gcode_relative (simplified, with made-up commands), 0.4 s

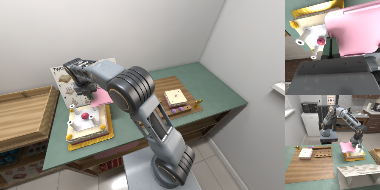R 492 286 212, 0 0 -100, 0 -100 0, 3. Base. Camera 14 141 682, 63 -21 -75, -32 -95 0

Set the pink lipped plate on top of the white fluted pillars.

G91 G1 X-39.3 Y81.5 Z6.7 A0.0 B0.0 C0.0 S0.0
